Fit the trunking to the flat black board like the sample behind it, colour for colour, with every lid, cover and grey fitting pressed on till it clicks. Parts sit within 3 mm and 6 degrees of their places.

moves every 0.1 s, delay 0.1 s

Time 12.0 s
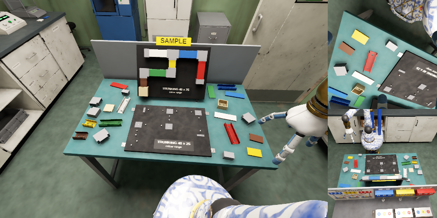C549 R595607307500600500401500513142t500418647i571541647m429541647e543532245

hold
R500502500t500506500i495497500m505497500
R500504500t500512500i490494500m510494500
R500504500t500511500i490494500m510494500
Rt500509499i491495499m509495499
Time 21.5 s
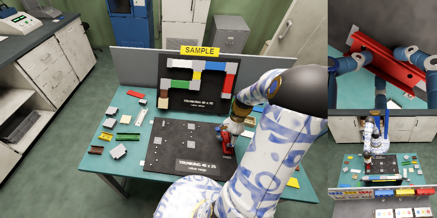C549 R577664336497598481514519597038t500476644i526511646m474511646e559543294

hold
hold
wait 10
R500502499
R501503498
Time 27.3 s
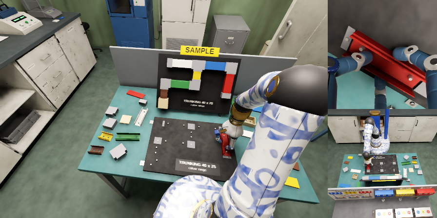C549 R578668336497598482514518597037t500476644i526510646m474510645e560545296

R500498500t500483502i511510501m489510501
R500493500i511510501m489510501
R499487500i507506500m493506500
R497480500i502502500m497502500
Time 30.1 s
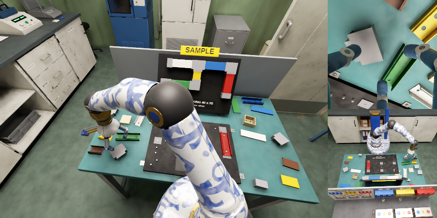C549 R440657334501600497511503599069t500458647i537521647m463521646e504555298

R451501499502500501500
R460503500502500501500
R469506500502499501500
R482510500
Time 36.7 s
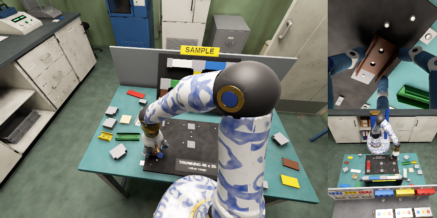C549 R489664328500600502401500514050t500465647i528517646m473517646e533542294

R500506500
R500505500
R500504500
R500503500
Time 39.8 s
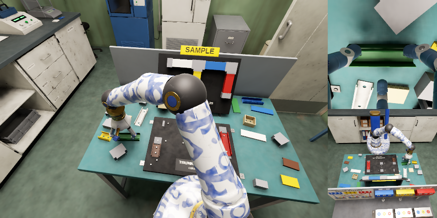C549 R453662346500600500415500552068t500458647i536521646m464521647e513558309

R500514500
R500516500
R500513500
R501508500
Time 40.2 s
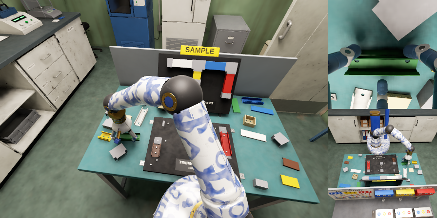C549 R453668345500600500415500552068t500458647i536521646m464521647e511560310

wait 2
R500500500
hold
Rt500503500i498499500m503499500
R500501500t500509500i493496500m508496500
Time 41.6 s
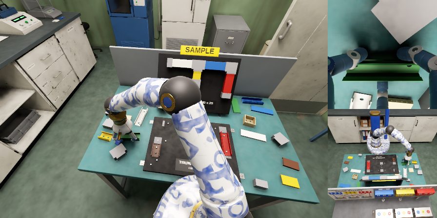C549 R453670346500600500415500552050t500468646i528515646m470518647e511561311

Rt500504499m510493497
Ri493500499
hold
R500499500
R500491500i493501499
R502480500
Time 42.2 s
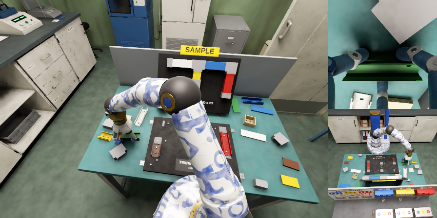C549 R453670346500600500415500552049t500469646i528515646m469518647e511561311

R510471498500501500500
R521467496500502500500
R538473494500502500500
R552483492500503499500
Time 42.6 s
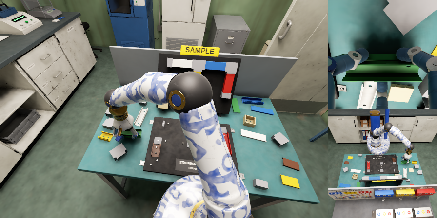C549 R458659345500600500416500553049t500469646i527516646m469518647e516554306

R559492491500504499500
R561497490500504499500
R562499490500504499500
R561500490500504499500
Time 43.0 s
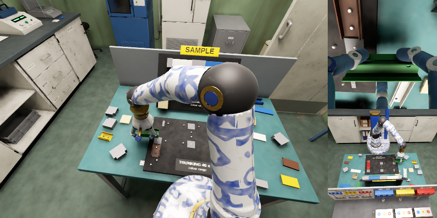C549 R482654341500600502418499558049t500469646i527516646m469518647e530543295

R556502491500503499500
R550505492500503499500
R539511494500503499500
R527516495
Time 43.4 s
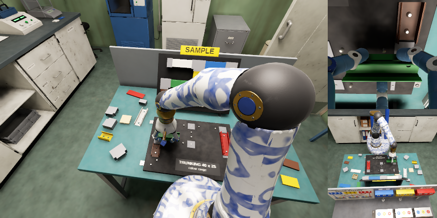C549 R506656337501600503421499562049t500469646i527516646m469518647e538538285

R514518497
R505516499
R500509500
hold
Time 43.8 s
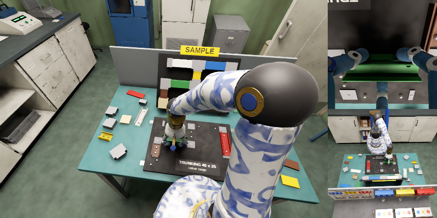C549 R513663336501600502422499563049t500469646i527516646m469518647e540539288

hold
hold
R500501501
R500502501500499500500m512494496
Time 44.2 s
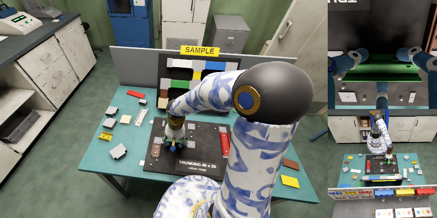C549 R513663336501600503422499563049t500469646i527516646m469518647e540539289

R500504500
R500504500
R500505500
R500506500
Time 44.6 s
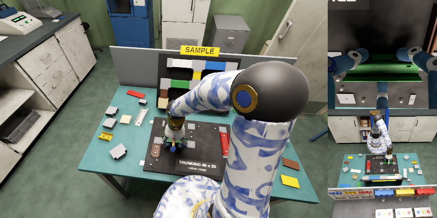C549 R513665336501600502422499562049t500469646i527516647m469518647e540539290

R500506500
R500504500
R500502500
hold
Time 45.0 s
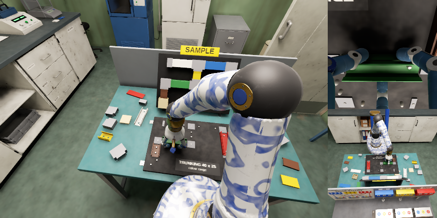C549 R513667336501600502422499562049t500469646i527516646m469518647e539540292

hold
Rt500502500i497500500m506497499
R500500500t500501500i500500501m501500500
R500499500t500499500i501501500m499500500
R500497500t500498500i501501500m499501500
R500493500t500497500i502502500m499501500
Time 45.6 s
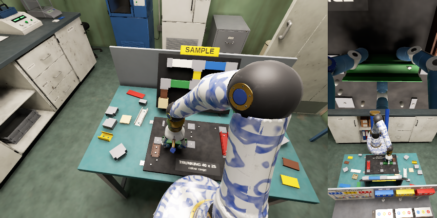C549 R513667336501600502422499562052t500468647i528515647m467519647e539540292

R501487500t500497500i503502500m498501500
R503480500500502500500t500493500i506504500m495503500
R509477501499506500500m497502500
R524482502499515499500m499501500
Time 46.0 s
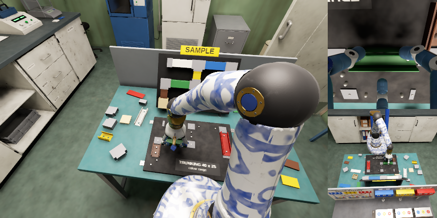C549 R514660336501600503423499564061t500462647i532518647m464521647e540538287

R539489504498524499500m501499500
R547495506498528499500
R549498508498530499500
R550500508498530499500m501500499
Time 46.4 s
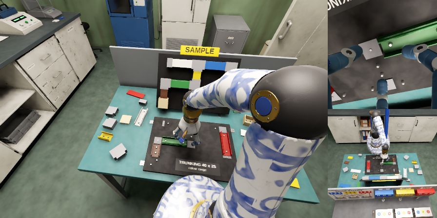C549 R531656338503600499451502587065t500460647i535520647m464520647e543536282

R551500506497530499500
R550500502497530499500e516503505
R550500497498531499500
R550500493498531499500
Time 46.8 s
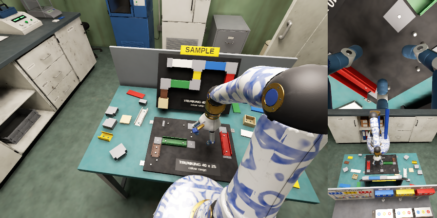C549 R553656340501600494495506600064t500460647i535520647m465520646e549537284

R550499491497530500500
R550499489497530500500
R549500487498530500500
R549500486498530501500
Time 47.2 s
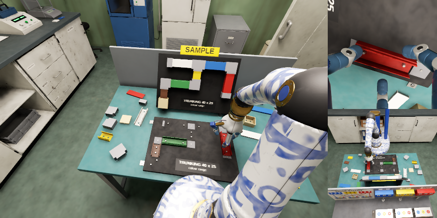C549 R575656336497599490541510591064t500460647i535520647m465520646e556539285

R548500485498530501500
R548500484499531501500
R548500483499531501500
R548500483499530501500
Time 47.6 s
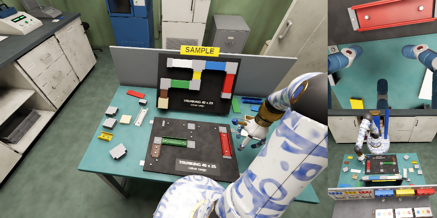C549 R596656329489599491577514562064t500460647i535520647m465520646e564541286

R548500483499530502500
R548500483499530502500
R548500483499530502500
R547500484500530502500
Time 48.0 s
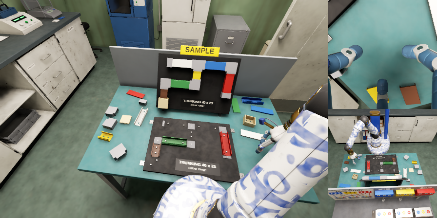C549 R617656322482598495596518521064t500460647i535520647m465520646e573545287

R548500484501530501500
R546502486501529501500
R542505488501527501500
R532512492501520501500
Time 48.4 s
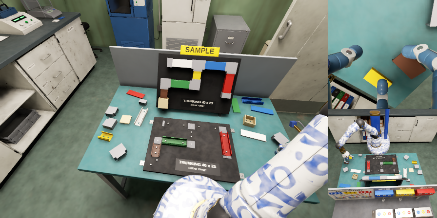C549 R637657316479598505595522477064t500460647i535520647m465520646e585551287

R521518494500513500500
R510518498500506500500
R503515499
R500509500
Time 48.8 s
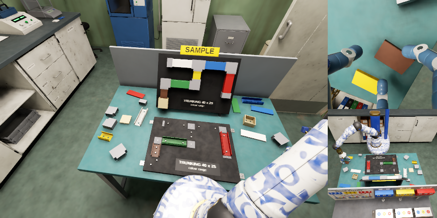C549 R645664314478597508589523462064t500460647i535520647m465520646e593558288

hold
hold
hold
R499503500500501499500t500505500i496498500m504498500
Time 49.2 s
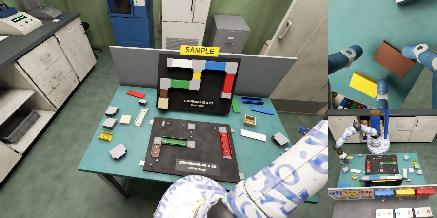C549 R645665314479597509590523462064t500460647i535520647m465520646e594559289

R499507501
R500508501i496498500m504498500
R501507500t500503499i496498499m503498499
R500504500t500506499i492496498m507496499
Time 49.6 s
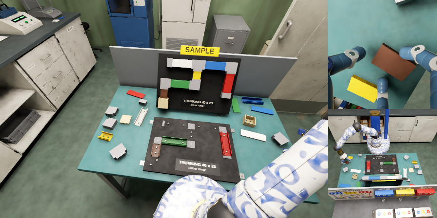C549 R645668314480598509589522461056t500465647i531518647m469518646e594559289

Rt500500501i499500500m501499500
R500500500t500498501i502501501m499500501
hold
Rt500504500i498499501m502499501
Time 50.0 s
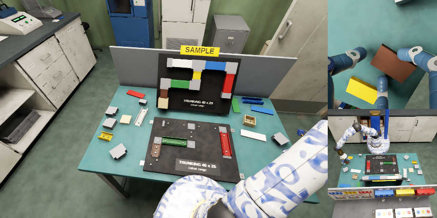C549 R645669314480598509589522461052t500466647i529517647m471517646e595560289

R500501500t500510500i492495500m507496500
R500502500t500513500i489493500m511494500
R500502500t500513500i488493500m511494500
Rt500506500i494497500m506496500
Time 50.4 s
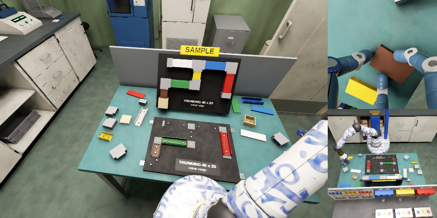C549 R645670314480598509589522461035t500476647i523512647m476513647e595560290

Rt500501499i496499498m503499498
Rt500502498i492498496m508498496
Rt500506497i487495494m512495495
Rt500507497i485494494m514494495
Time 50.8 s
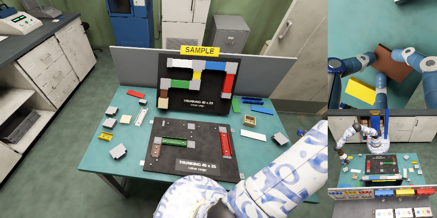C549 R645670314480598509589522461030t500481646i523510647m476511647e595560290

Rm514495495
hold
hold
hold
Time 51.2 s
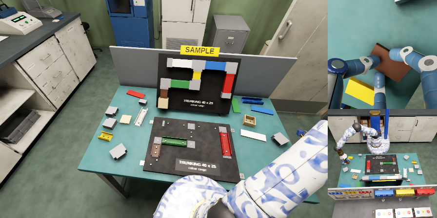C549 R645670314480598509589522461025t500487643i522507647m476508647e595560290

hold
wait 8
R500491500
R498481500
R492472502500498500500
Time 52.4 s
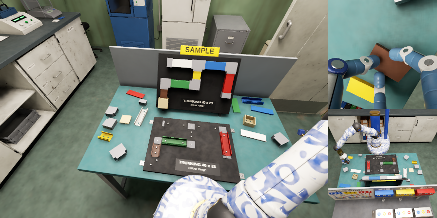C549 R645667314480598509589522461025t500487643i522507647m476508647e594559289

R483468505500495501500
R467473508500489501500
R453481512500484500500
R446490515500482500500
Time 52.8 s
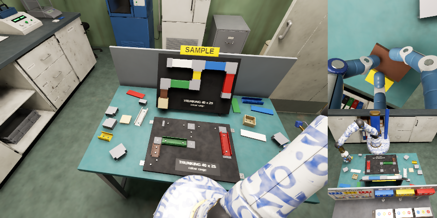C549 R635655317479598507593522472025t500487643i522507647m476508647e586551287

R444496517499481501500
R444499519499481501500
R444500521499481501500
R445500521500481501500
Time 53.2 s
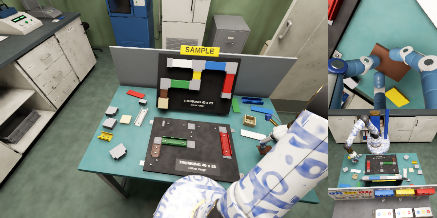C549 R610654324479598500598521499025t500487643i522507647m476508647e572544286

R445500521500481501500
R445500520500481501500
R444500519500481500500
R444500518500481500500
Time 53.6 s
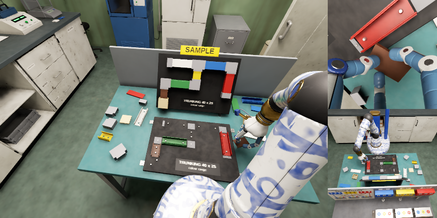C549 R586654333479598493594522528025t500487643i522507647m476508647e563541286

R444500516500481501500
R444500514499481501500e488499503
R443500512500482501500
R442500508500482501500
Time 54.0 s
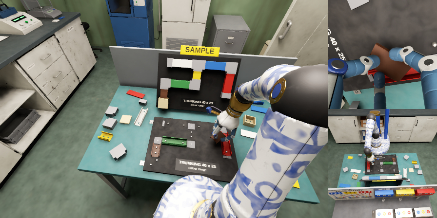C549 R561654339483598487582522553025t500487643i522507647m476508647e555539288

R441499504500481500500
R441499498500481500500
R443500491500481501500
R444500485500481501500
